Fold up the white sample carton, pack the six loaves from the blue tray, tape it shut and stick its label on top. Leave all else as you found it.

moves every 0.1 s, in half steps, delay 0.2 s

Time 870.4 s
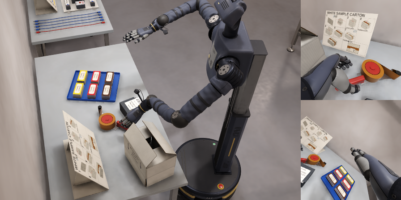C544 R485808687463591484416459464030t556604574i527644597m505654602r482645597l460623585e586769753 L466879594448579533553500585063t515495624i521418626m504417625r488417621l472416609e543813536

Lt500493500i500504500m500502500
L500500500t500499500i500497500m500499500
L500502500i500498500m500499500
L501510502
L497520503
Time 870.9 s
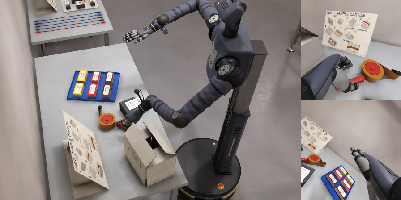C544 R485808687463591484416459464030t556604574i527644597m505654602r482645597l460623585e586769753 L466879594448579533553500585053t515488625i521420626m504419625r488418621l472416609e543813536

L494534506500502500500
L491544511
L489546512500502500500
L487544511
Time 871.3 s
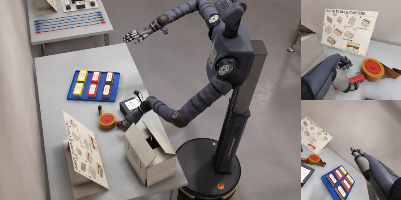C544 R485808687463591484416459464030t556604574i527644597m505654602r482645597l460623585e586769753 L465882594448579533553500585054t515488625i521418625m504418625r488418621l472416609e543815539

L486542509
L486540509e508518544
L486536509
L488532508
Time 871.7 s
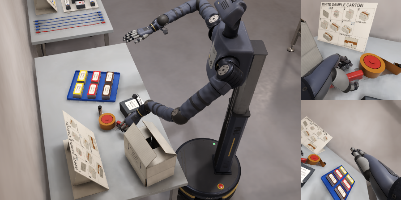C544 R485808687463591484416459464030t556604574i527644597m505654602r482645597l460623585e586769753 L462893597448579534554500584055t515488625i521418625m504418625r488418621l472416609e544818547

L491524505
L495516504
L499510503
Lr499499501
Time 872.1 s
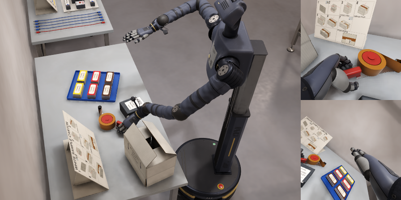C544 R485808687463591484416459464030t556604574i527644597m505654602r482645597l460623585e586769753 L460900598448579534554500584055t515488625i521418625m504418625r488418621l472416609e545821555

L500508500
Lr498499501
Lt500496500i500504500m500504500r498504501l500505500
Lt500495500i500505500m500505500r499505501l500506500
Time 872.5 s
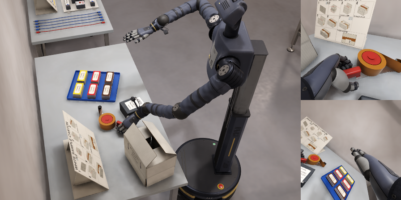C544 R486808687462591484416459464030t556604574i527644597m505654602r482645597l460623585e586769753 L459900599448579533554501584055t515488625i521418625m504418625r489418621l472416609e545821557

Li500505500m500505500l500506500
Lt500496500i500505500m500505500r499505500l500506500
Lt500496500i500505500m500505500l501506500
Lt500496500i500505500m500505500l501506500
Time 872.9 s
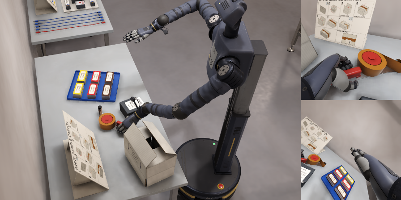C544 R485808687462591484416459464030t556604574i527644597m505654602r482645597l460623585e586769753 L459900598448579532554501584046t515484625i521422625m504423625r489420621l472421609e545821557

Lt500496500i500505500m500505500r499504501l500506500
Lt500496500i500505500m500505500r499504501l500505500
Lt500495500i500505500m500505500l500505500
Lt500495500i500505500m500505500r499500500l500505500
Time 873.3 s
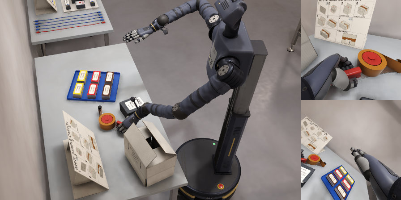C544 R485808687463591484416459464030t556604574i527644597m505654602r482645597l460623585e586769753 L459900598448579532554502584037t515480625i521428625m504428625r489421621l473428609e545821557

Lt500495500i500506500m500505500l500505500
Lt500495500i500506500m500505500l500505500
Lt499495500i500506500m500505500r499500501l500505500
Lt499495500i500506500m500505500r499500501l500505500
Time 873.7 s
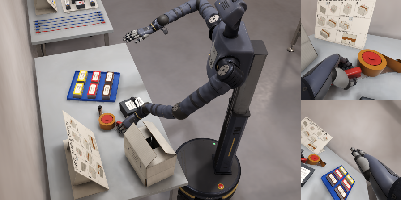C544 R485808687462591484416459464030t556604574i527644597m505654602r482645597l460623585e586769753 L459900598448579532554501584024t516474625i521435626m504435625r489420621l472435609e545821557

Lt500493498i500505498m500502499
Lt502478492i500512495m500505497r499503500
Lt504464484i499519492m500508496r499505500
Lt505461481i499521491m500510495
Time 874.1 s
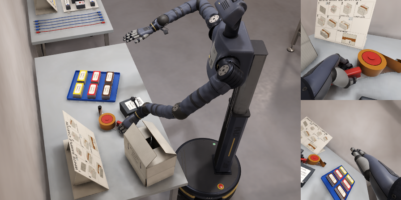C544 R485808687462591484416459464030t556604574i527644597m505654602r482645597l460623585e586769753 L459900598448579532554501584018t515472625i521438626m504438626r489420621l473440609e545821557

Li499522491m501511496r499506500l500502500
Lt505463482m501512495
Li499523490r499505500
Lr499505500l500503499
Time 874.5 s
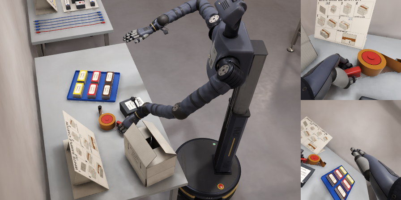C544 R485808687462591484416459464030t556604574i527644597m505654602r482645597l460623585e586769753 L459900598448579532554501584016t516469624i521438626m504438625r489422621l473441609e545821557

hold
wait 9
L501500504
L501490504
L501478502
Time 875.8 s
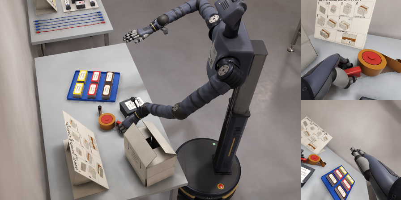C544 R485808687463591484416459464030t556604574i527644597m505654602r482645597l460623585e586769753 L459900598448579532554502584016t516469624i523438626m504438625r489423621l473442609e545821557

L500468500t503467485i497522491m500511496r500504500l501501500
L502470499t503464482i497524490m500512495r500504500
L501476497r500504499l499500500
L500482500r500504499l499500500
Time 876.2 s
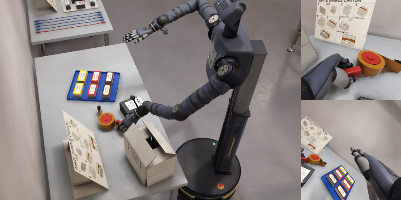C544 R485808687463591484416459464030t556604574i527644597m505654602r482645597l460623585e586769753 L459898599449579533554500584015t517469624i523438626m504438625r488427621l473443608e545820553

Li497525489r500504500
hold
L500496500
Lt502464483i496526489m501512495r500503500
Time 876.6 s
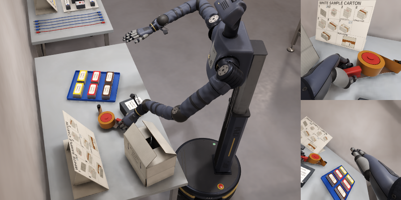C544 R485808687463591484416459464030t556604574i527644597m505654602r482645597l460623585e586769753 L459894599449579533554500584015t517468624i524437626m503438625r488433620l473443609e544819551

L502496499501500504500
Lr500513496l505512495
Lt502465483i499526488r500515494
Lr501514493l505512494
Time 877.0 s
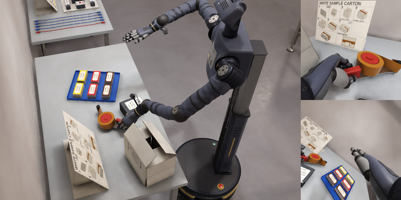C544 R485808687463591484416459464030t556604574i527644597m505654602r482645597l460623585e586769753 L459894599449579533554500584015t517468624i521437626m503438625r488436621l473443609e544819551

L500498500m501510495r502514492l506511493
Lt499465483m501508496r502513492l506510493
Lm501507497r501513491l506510492
Lt497465484i504524490r501512492l505510492
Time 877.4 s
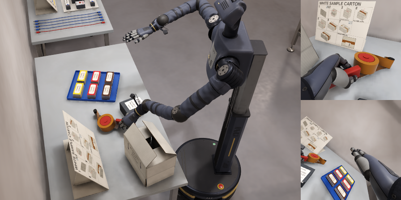C544 R485808687463591484416459464030t556604574i527644597m505654602r482645597l460623585e586769753 L459893599448579534554500584014t520469624i516438625m503441624r489449616l476457603e544819551

Lm501506498l505510492
Lt495465484m501505498
hold
hold
